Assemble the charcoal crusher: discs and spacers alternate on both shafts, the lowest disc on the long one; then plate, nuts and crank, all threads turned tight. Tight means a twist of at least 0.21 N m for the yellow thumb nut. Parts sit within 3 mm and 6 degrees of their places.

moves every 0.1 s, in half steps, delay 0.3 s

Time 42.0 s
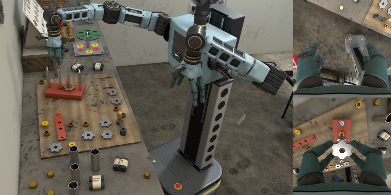C536 R399708604500600500505500600040t519472630i519528631m481529631r481471631e463660647 L545672496500600500442500581111t519566631i519434631m481434631r481566631e614649490

R504544498
R504554498500498500500
R502546500
R502536502
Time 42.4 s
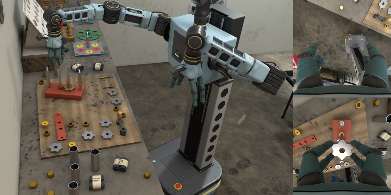C536 R399709604500600500505500600040t519472630i519528631m481529631r481471631e463660647 L545672496500600500442500581111t519566631i519434631m481434631r481566631e614649490

R504534502
R504540502
R504548500
R502556502
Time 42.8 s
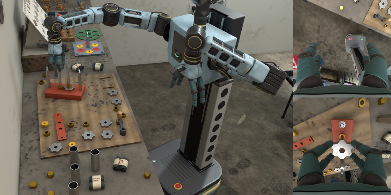C536 R399718604500600500505500600040t519472630i519528631m481529631r481471631e462663648 L545672496500600500442500581111t519566631i519434631m481434631r481566631e614649490

R502558502
R502558502
R502556500
R502542502
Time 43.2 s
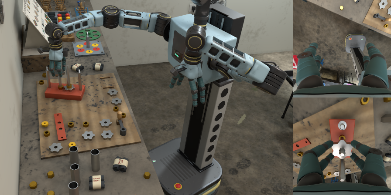C536 R399726604500600500505500600040t519472630i519528631m481529631r481471631e462666649 L545672496500600500442500581111t519566631i519434631m481434631r481566631e614649490

R502526502t499511497i501483495m501482495r501518495
R502510502t500504499i500494499m500494499r500506499
Rt500499500i500501500m500501500r500499500
Rt500497500i500503500m500503500r500497500
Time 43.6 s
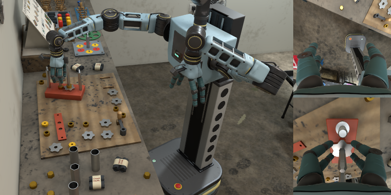C536 R399735604500600500505500600040t519472630i519528631m481529631r481471631e461671648 L545672496500600500442500581111t519566631i519434631m481434631r481566631e614649490

Rt500495500i500505500m500505500r500495500
hold
hold
Rt500498500
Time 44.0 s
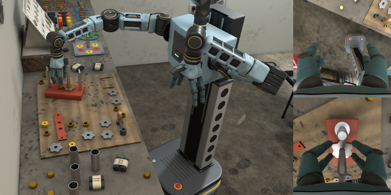C536 R399736604500600500505500600046t519469630i519531631m481531631r481469631e461671648 L545672496500600500442500581111t519566631i519434631m481434631r481566631e614649490

Ri500501500
Rt500499501
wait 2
R502456500t500512500i500488500m500488500r500512500
R502412500
R506376500t500512500i500488500m500488500r500512500
R516372497500500498500t500503500i500495500m500495500r500505500e508444498
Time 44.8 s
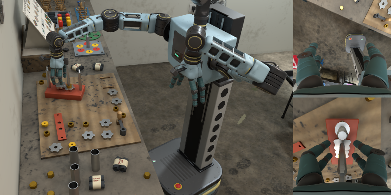C536 R399736604500600500505500600053t519465631i519534631m481535631r481466631e461671648 L545672496500600500442500581111t519566631i519434631m481434631r481566631e614649490

R537390488t500505498i500493498m500493498r500507498
R561416477t500505500i500496500m500495500r500504500
R588450467i500496500r500504500
R608480458t500499500i500500501m500500501r500500501
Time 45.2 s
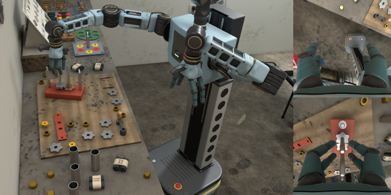C536 R400719604500600500504500600029t519478631i519523631m481523631r481477631e462664649 L545672496500600500442500581111t519566631i519434631m481434631r481566631e614649490

R620508456t500506498i500490497m500490497r500510497
R622528454t500501500i500500501m500499500r500500501
R620546454500502498500t500506499i500493498m500492498r500507498
R616558456t500509497i500488495m500487495r500512495
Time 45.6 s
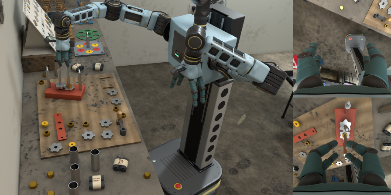C536 R412708599500600500504500600021t519482631i519519631m481518631r481481631e463658656 L545672496500600500442500581111t519566631i519434631m481434631r481566631e614649490

R612568456t500499501i500502501m500503501r500498501e498510500
R608574458e495512490
R608578458e495510484
R608578458
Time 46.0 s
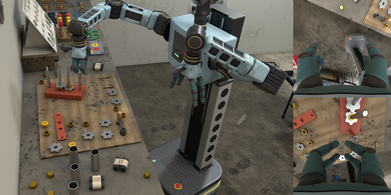C536 R432715591499600501505500600008t519487629i519512629m481511629r481488629e464659661 L545672496500600500442500581111t519566631i519434631m481434631r481566631e614649490

R608578458
R606578460
R602576461
R596570463
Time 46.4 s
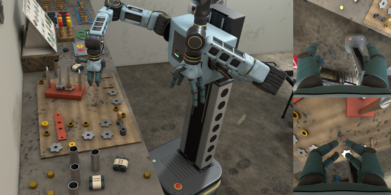C536 R450727584499600501505499600017t519484631i519516631m481516631r481484631e463661659 L545672496500600500442500581111t519566631i519434631m481434631r481566631e614649490

R577554472
R555538481
R532522490
hold
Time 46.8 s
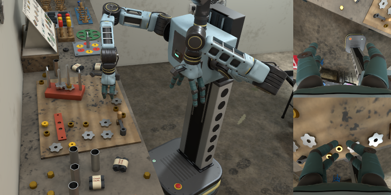C536 R467740577500600501505499600017t519484631i519517631m481517631r481483631e462664651 L545672496500600500442500581111t519566631i519434631m481434631r481566631e614649490

hold
hold
hold
hold
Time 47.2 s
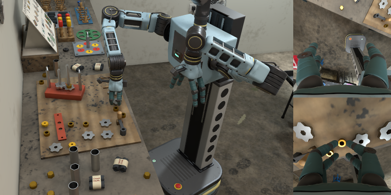C536 R474745575500600500505500600017t519484631i519517631m481517631r481483631e462666646 L545672496500600500442500581111t519566631i519434631m481434631r481566631e614649490

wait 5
R498524502
R496546502498500500500
R496558502
R498550502t500506500i500495500m500495500r500505500
R500534502
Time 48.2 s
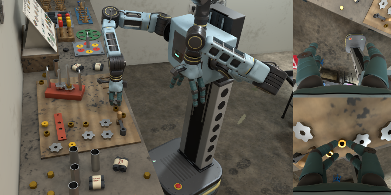C536 R474747575500600500505500600017t519484631i519517631m481517631r481483631e462667646 L545672496500600500442500581111t519566631i519434631m481434631r481566631e614649490

R502518502t500506500i500495500r500505500
R502506502t500506500i500495500m500495500r500505500
R502502502t500506500i500495500m500495500r500505500
Rt500505500i500495500r500506500
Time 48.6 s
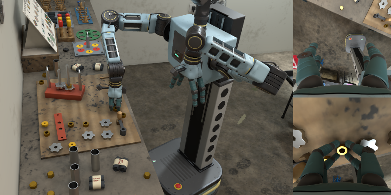C536 R473755575500600500505500600009t519488631i519513631m481513631r481487631e461671645 L545672496500600500442500581111t519566631i519434631m481434631r481566631e614649490

Ri500495500m500495500r500506500
Rt500503498i500496498m500496498r500504498
Rt500507496i500489494m500489495r500511494
Rt499512493i500483490m500483491r500517490
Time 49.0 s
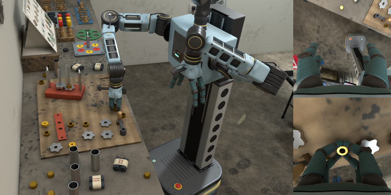C536 R474756575500600500505500600000t519494632i519509632m481510631r481491632e461672645 L545672496500600500442500581111t519566631i519434631m481434631r481566631e614649490

R496494504t499508496i500487494m500489495r500511494
R477466511500500502500t499508496m500489495
R451434523i500488494
R426412534e504458546
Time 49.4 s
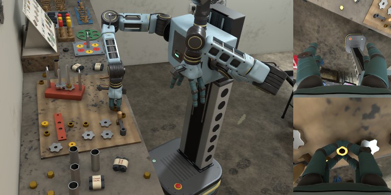C536 R474756575500600500505500600000t519496630i519507630m481506630r481495630e461672645 L545672496500600500442500581111t519566631i519434631m481434631r481566631e614649490

R410408541t500509496i500487493m500488494r500511494e507460552
R400410543502500500500t500510495i500485492m500487493r500513493
R398412543t500511495i500483491m500485492r500515492
R396414546t499512494m500484491r500516491
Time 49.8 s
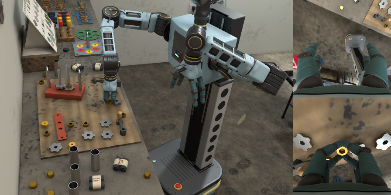C536 R465746578500600499505501600000t519496630i519507630m481506630r481495630e462668650 L545672496500600500442500581111t519566631i519434631m481434631r481566631e614649490

R396414546
R396416546i500482491
R398414543
R396414544
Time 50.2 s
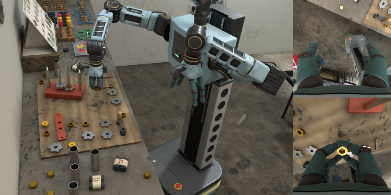C536 R447731585500600500505500600000t519496630i519507630m481506630r481495630e463663658 L545672496500600500442500581111t519566631i519434631m481434631r481566631e614649490

R396416544
R394426546
R390438548
R388458548
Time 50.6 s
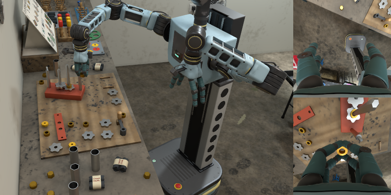C536 R429716592500600500505500600000t519496630i519507630m481506630r481495630e464660661 L545672496500600500442500581111t519566631i519434631m481434631r481566631e614649490

R390480548
R410496539
R435502527
R465502516
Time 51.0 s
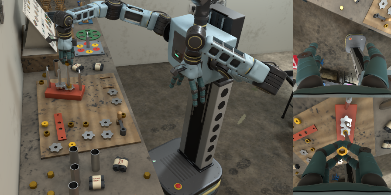C536 R410707600501600500505500600000t519496630i519507630m481506630r481495630e464658656 L545672496500600500442500581111t519566631i519434631m481434631r481566631e614649490

R484502507
Rt500509495i500485492m500487493r500513493
Rt500508496i500488494m500490495r500510495
hold
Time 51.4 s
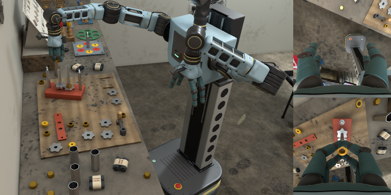C536 R399707604501600500505500600000t519496630i519507630m481506630r481495630e463659647 L545672496500600500442500581111t519566631i519434631m481434631r481566631e614649490

hold
hold
hold
R504498502
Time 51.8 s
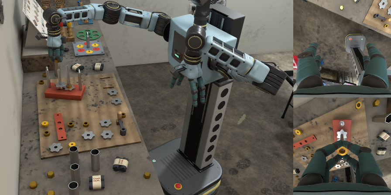C536 R399707604500600500505500600000t519496630i519507631m481506630r481495630e463660646 L545672496500600500442500581111t519566631i519434631m481434631r481566631e614649490

hold
R506498502
hold
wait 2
R504526500
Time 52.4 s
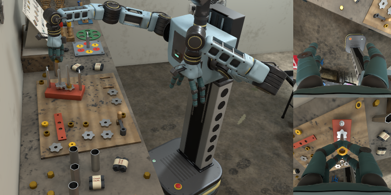C536 R399707604500600500505500600000t519496630i519507631m481506630r481495630e463659647 L545672496500600500442500581111t519566631i519434631m481434631r481566631e614649490

R504550500500500502500
R504560500
R504550502i500487493m500489494r500511494
R504540502t499510495i500485492m500487493r500513493
R504534502t499508496i500487494m500490495r500510495e498508500
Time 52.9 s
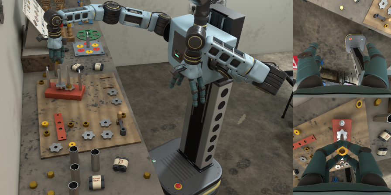C536 R399710604499600500505500600000t519496630i519507631m481506630r481495630e463661648 L545672496500600500442500581111t519566631i519434631m481434631r481566631e614649490

R502540502
R502548502
R502556500
R502558502m500489494r500511494
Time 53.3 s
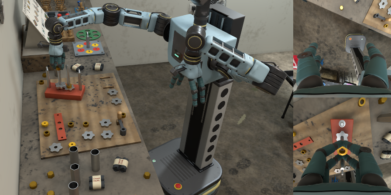C536 R400719604499600501505500600000t519496630i519507630m481506630r481495630e462664649 L545672496500600500442500581111t519566631i519434631m481434631r481566631e614649490

R502556502t500510495i500485492m500487493r500513493
R502554502t500508496i500486493m500489494r500511494
R502540500i500487494m500490495r500510495
R502526500i500488494
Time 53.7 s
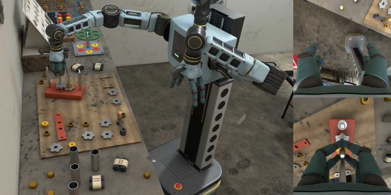C536 R399728604499600500505500600000t519496630i519507631m481506630r481495630e462667649 L545672496500600500442500581111t519566631i519434631m481434631r481566631e614649490

Rt499503498i500493496m500494497r500505497
R504504502t499495500i500502499m500503500r500496500
Rt500489501i500508501m500509502r500490502
Rt500490501i500509501m500509502r500490502
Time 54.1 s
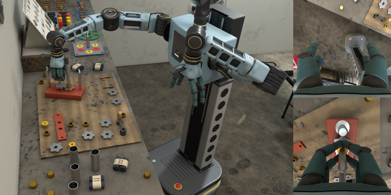C536 R399735604499600500505500600000t519496630i519507630m481506629r481495630e461670649 L545672496500600500442500581111t519566631i519434631m481434631r481566631e614649490

Rt500492501
Rt500497500r500496500
Rm500502500
hold
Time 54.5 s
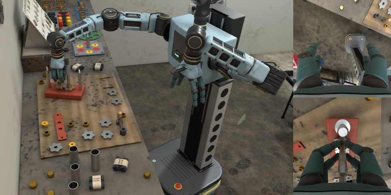C536 R400736604499600500505500600009t519487631i519512631m481512631r481488631e461670649 L545672496500600500442500581111t519566631i519434631m481434631r481566631e614649490

hold
R502454502498500498500t500494500i500506500m500506500r500494500
R502408502t500482500i500518500m500518500r500482500
R506374502t500482500r500482500
R516372503500498498500
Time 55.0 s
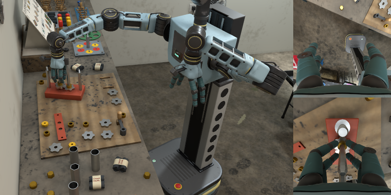C536 R400736604499600500505500600017t519484631i519516631m481516631r481484631e461670649 L545672496500600500442500581111t519566631i519434631m481434631r481566631e614649490

R542392504500496498500
R568418506500492498500
R599454509500488500500e519474587
R617484514500484500500m500501500e521488593
